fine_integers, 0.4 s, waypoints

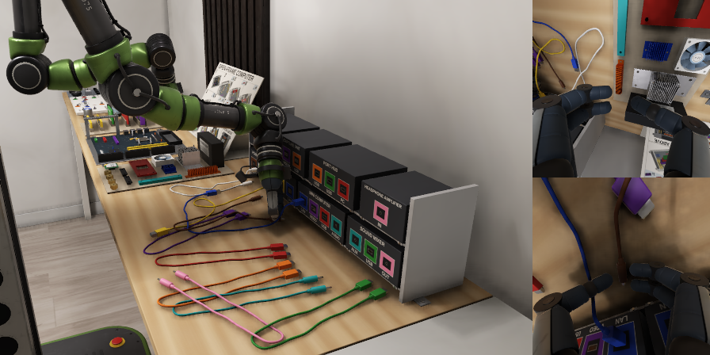R 525 -252 790, 9 -5 -99, 46 89 -1, 21, tips 0 -19 129, 12 19 130, -12 19 130. L 409 160 924, 17 -25 -95, 5 97 -24, 23, tips 0 21 129, 12 -19 130, -12 -19 131. Base. Camera 51 -1211 1305, 39 85 -36, 91 -42 0
52486,-25183,78961,7129,29535,-480,2079,0,-1924,12925,1152,1867,13030,-1152,1863,13048,40873,15985,92423,386,29384,-3712,2294,0,2064,12939,1151,-1947,13021,-1151,-1932,13060,0,0,0

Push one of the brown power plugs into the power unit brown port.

52432,-25116,77748,7142,29504,-462,2164,0,-1939,12928,1151,1880,13023,-1151,1875,13040,40863,16001,92418,385,29383,-3725,2341,0,2072,12931,1151,-2046,13012,-1152,-1943,13052,-4,-3,2
